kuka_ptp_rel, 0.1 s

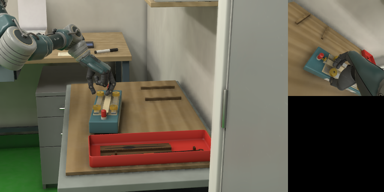R joints 34 52 -69 123 13 -81 81, 438 -144 83, -1 -2 -100, 98 -19 -1, 34, tips 15 22 124, 24 71 125, 7 72 125, -10 39 64, -21 39 59. Torso joints 793. Base. Camera 415 -1785 623, 10 94 -32, 99 -11 0

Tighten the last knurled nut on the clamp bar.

PTP_REL {A1 2.04, A2 2.59, A3 -1.51, A4 -1.14, A5 5.31, A6 8.86, A7 -11.11}
GRIP(34.3)
SET_ring({ring_x 0.0, ring_y 1.0, ring_z -0.5})
